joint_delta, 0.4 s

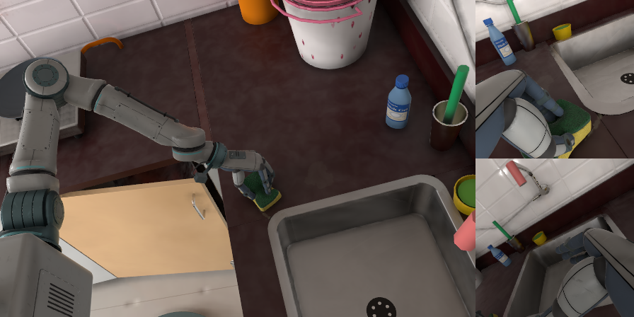R joints 135 92 37 136 61 15 -83, 487 -116 1007, 17 93 -32, 98 -19 -5, 93, tips 15 -10 122, 21 103 119, 4 105 123, -13 105 119, -28 102 98. L joints 170 71 -15 121 45 14 -102, 517 295 852, 18 -37 -91, -98 -10 -15, 27, tips 17 -21 123, 21 -62 123, 4 -64 124, -13 -64 120, -28 -58 108. Torso joints 746. Camera 603 -242 1807, -12 56 -82, 97 -11 -21

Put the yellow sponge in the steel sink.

R499501499500498498501500 L466428549503541480546486t498492499i500501500m501504498r500502500l501500500 T501
